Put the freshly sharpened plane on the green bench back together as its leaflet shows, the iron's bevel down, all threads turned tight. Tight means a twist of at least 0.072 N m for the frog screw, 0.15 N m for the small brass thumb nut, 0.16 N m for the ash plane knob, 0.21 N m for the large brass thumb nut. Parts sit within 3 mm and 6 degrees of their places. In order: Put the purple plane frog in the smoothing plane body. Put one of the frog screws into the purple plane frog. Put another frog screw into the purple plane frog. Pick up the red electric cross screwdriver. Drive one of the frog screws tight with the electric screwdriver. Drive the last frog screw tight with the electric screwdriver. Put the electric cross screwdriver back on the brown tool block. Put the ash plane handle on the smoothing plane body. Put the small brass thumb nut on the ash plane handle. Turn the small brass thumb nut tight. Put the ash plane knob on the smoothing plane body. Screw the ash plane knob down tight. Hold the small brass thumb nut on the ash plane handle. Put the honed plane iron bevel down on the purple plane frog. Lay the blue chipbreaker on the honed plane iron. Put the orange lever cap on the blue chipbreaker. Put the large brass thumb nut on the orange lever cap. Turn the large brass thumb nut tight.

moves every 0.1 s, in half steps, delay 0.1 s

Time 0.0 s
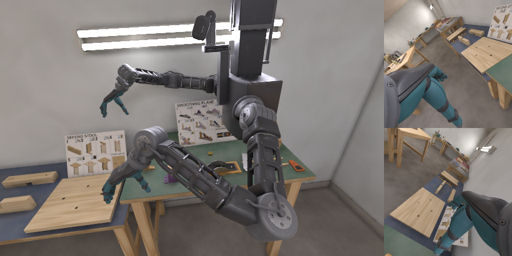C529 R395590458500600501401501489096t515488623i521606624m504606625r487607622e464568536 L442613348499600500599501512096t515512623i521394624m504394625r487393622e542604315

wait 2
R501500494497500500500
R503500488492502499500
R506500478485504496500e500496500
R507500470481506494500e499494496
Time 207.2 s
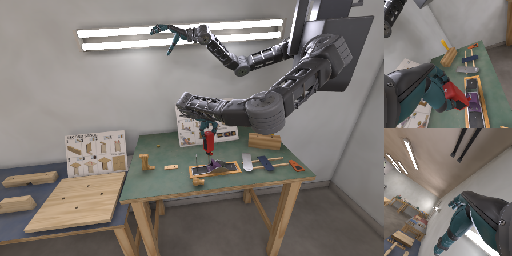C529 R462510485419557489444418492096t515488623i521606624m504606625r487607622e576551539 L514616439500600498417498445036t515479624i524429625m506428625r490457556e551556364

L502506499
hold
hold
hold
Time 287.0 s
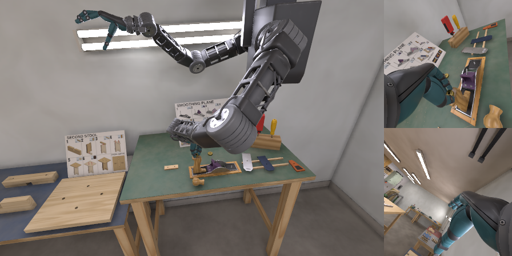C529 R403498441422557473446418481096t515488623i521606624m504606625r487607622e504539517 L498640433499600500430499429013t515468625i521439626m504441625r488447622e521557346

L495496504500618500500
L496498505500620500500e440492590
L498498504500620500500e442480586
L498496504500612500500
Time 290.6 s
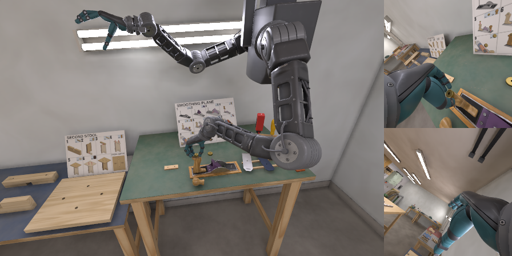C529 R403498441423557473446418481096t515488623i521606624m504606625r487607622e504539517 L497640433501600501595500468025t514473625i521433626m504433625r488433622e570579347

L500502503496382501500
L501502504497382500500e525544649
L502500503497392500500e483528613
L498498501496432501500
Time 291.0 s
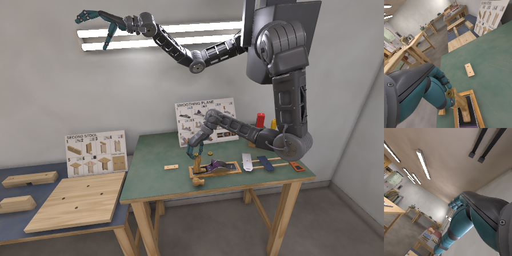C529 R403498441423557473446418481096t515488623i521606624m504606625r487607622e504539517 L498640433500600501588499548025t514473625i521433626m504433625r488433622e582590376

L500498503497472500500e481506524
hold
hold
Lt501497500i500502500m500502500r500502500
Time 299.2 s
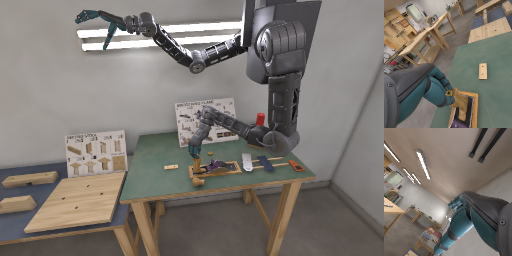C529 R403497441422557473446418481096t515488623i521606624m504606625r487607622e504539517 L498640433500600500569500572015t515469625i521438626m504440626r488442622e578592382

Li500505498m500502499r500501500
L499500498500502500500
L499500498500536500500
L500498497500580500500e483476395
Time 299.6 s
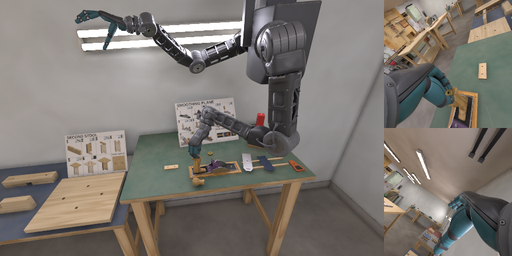C529 R403498441422557473446418481096t515488623i521606624m504606625r487607622e504539517 L498640433500600500571500571014t515468625i521438625m504439625r488444622e578592382

L502498496502610499500
L500498497502618499500t500489497i499506499
L500498497502618499500t500488496i499507498e441430362
L500498497503618500500i499508498m500502499
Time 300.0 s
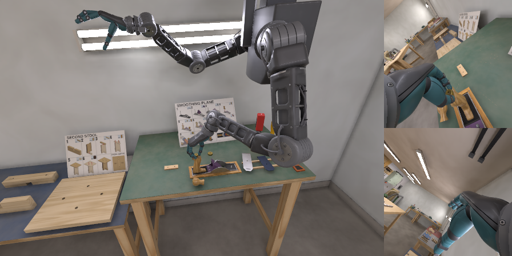C529 R403498441422557473446418481096t515488623i521606624m504606625r487607622e504539517 L498640433500600499600500504014t516467624i521438626m504439625r488444622e573585359

L499498496503618498500
L500498497503616498500t499489497
L499498496503606498500t499490497i500509497
L499496496504594499500
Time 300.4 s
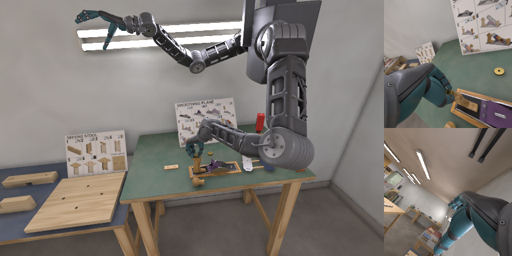C529 R403497441422557473446418481096t515488623i521606624m504606625r487607622e504539517 L498640433500600498572499430013t516466624i521437626m504439625r488444622e556569338

L496498495503586498500
L496496498503580498500
L494496499503578498500e419456509
L496496498502580499500
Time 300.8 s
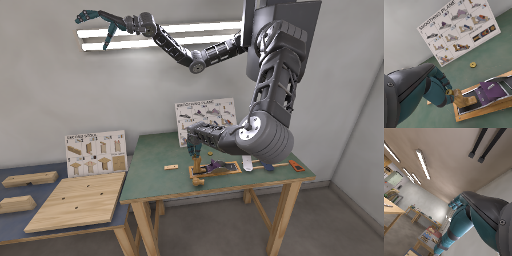C529 R403498441422557473446418481096t515488623i521606624m504606625r487607622e504539517 L498641432500600499521499402013t516466624i521437626m504439625r488444622e539557333

L494496499502586499500
L497496502503594498500
L497496502503602498500
L495496504504612499500
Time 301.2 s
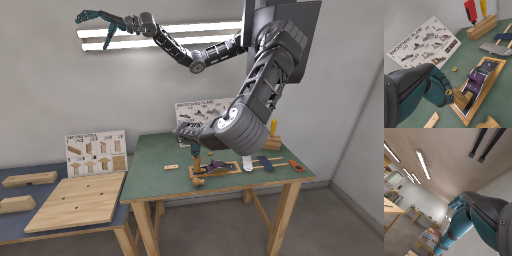C529 R403498441422557473446418481096t515488623i521606624m504606625r487607622e504539517 L497641432500600499461499408013t516466624i521437626m504439625r488444622e527554339

L496496505503618500500e430510580
L498496504502618499500
L498496504502618499500
L499498506502620499500e443496591
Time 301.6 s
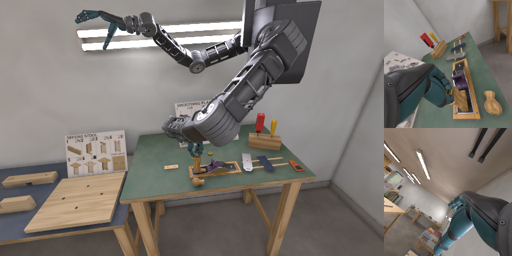C529 R403498441422557473446418481096t515488623i521606624m504606625r487607622e504539517 L497641432500600500407500464013t516466624i521438625m504439625r488444622e514557353

L501498504502620499500e443484588
L501498504500618500500
L502496503500590500500e466482558
L502496503499548498500
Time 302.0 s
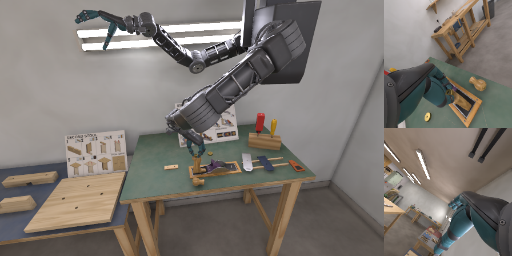C529 R403497441422557473446418481096t515488623i521606624m504606625r487607622e504539517 L497641433500600500409500542013t516467624i521438625m504439625r488444622e504555370

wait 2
Lt499490497
Lt499495499i500504499m500501500
Lt500501500i500499500m500499500
Lt500502500i500497500m500497500r500497500
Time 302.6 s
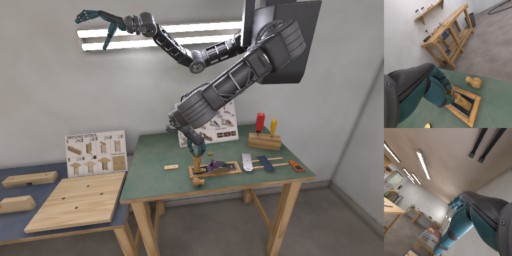C529 R403497441422557473446418481096t515488623i521606624m504606625r487607622e504539517 L497640433501600500415501553014t516468625i521438625m504439625r488444622e502554374

Lt500504500i500496500m500495500r500495500
Lm500497500
Lt500503500m500498500r500496500
Lr500493500
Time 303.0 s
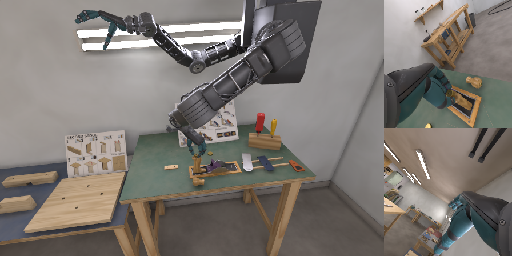C529 R403498441422557473446418481096t515488623i521606624m504606625r487607622e504539517 L497640433501600500415501553022t516472625i521434625m504435625r488439622e502554374

Lt499501500
L499500498498472501500m500499500r500497500
L499500498498428501500
L498500497498394501500
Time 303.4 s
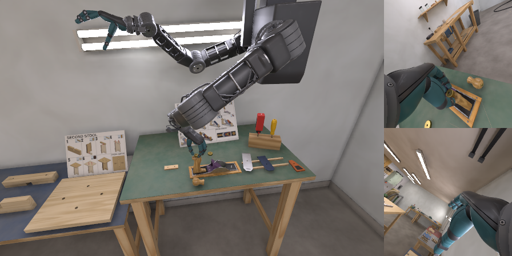C529 R403498441422557473446418481096t515488623i521606624m504606625r487607622e504539517 L497640433500600499409501542024t515473625i521434625m504434625r488433622e502554373

L499500498498384501500
L500500500498382501500e548502414
L502500499500382500500
L499498496500382500500
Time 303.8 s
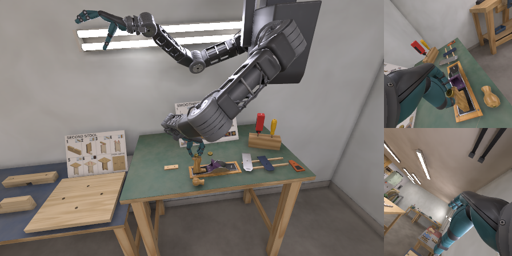C529 R403498441422557473446418481096t515488623i521606624m504606625r487607622e504539517 L497640433500600499407500464025t515473625i521434625m504434625r488433622e510556358

L500498497498382501500
L502500499498388501500e560482427
L503500500500396500500
L503500500500406500500e555492451
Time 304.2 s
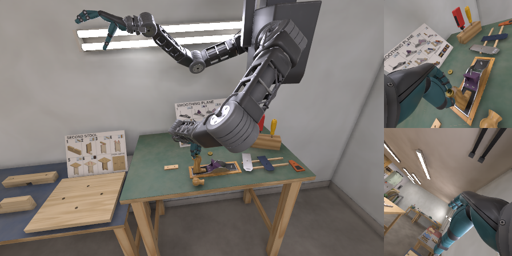C529 R403497441423557473446418481096t515488623i521606624m504606625r487607622e504539517 L497640432500600499460499408025t515473625i521433626m504434625r488433622e523554342

L503500500500414503500e565512463
L503500500500418503500
L503500500500422503500
L502498503500422500500
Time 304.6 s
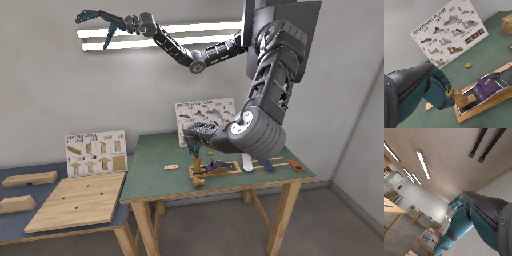C529 R403498441423557473446418481096t515488623i521606624m504606625r487607622e504539517 L497640432501600499520499402025t515473625i521433626m504434625r488433622e534555334

L502500503500420500500e577548502
L502500503498416501500
L502502503497404502500
L498500504497390502500
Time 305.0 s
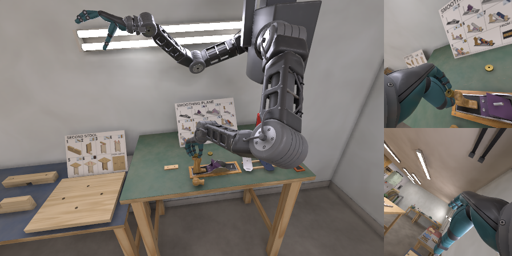C529 R403498441423557473446418481096t515488623i521606624m504606625r487607622e504539517 L498640432501600500569499428025t515473625i521433626m504434625r488433622e548563334

L498500504497382502500
L500500503497380502500
L500502503497382502500e571580627
L500502503496382501500
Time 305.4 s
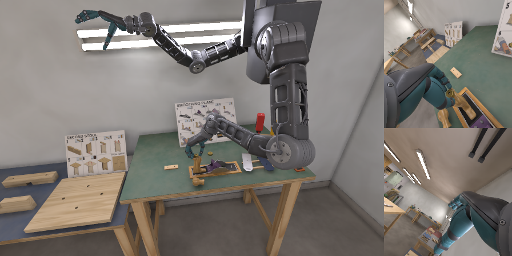C529 R403498441423557473446418481096t515488623i521606624m504606625r487607622e504539517 L497640432501600501600499501025t515473625i521433626m504434625r488433622e567580349

L498500504496382501500e534556648
L501500504497394500500
L502500503497436500500
L503500500497476500500
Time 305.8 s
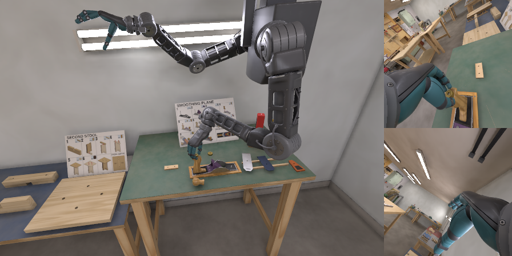C529 R403498441423557473446418481096t515488623i521606624m504606625r487607622e504539517 L497640433500600501572499569025t515473625i521433626m504434625r488433622e575591376

hold
hold
hold
hold
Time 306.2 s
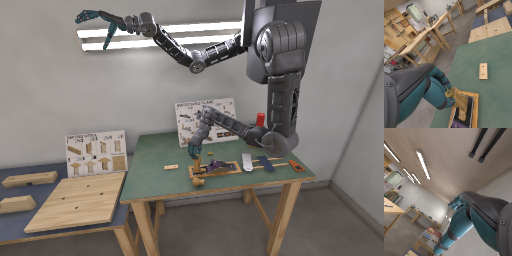C529 R403498441422557473446418481096t515488623i521606624m504606625r487607622e504539517 L498640433500600500569500572025t515473625i521433626m504434625r488433622e576592381

Lt500494500i500506500m500504501r500506500
hold
L498500501t500494500i500506500m500505500r500506500
Lt500499500i499501500m500506500r500504500
Lt500495498i499503499m500501499r500504500
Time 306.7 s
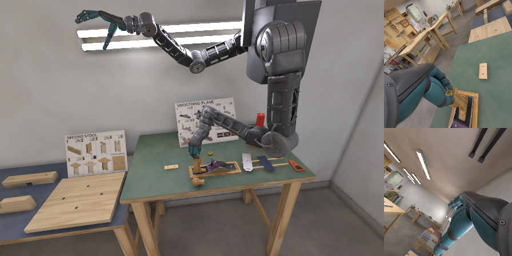C529 R403498441422557473446418481096t515488623i521606624m504606625r487607622e504539517 L498640433500600500569500572016t515469625i522438626m504438626r488440622e576592381

Lt501490497i499505498m500501499
hold
L500500500i500506498m500502499r500502500
L500500500500514500500
L502500499502554499500
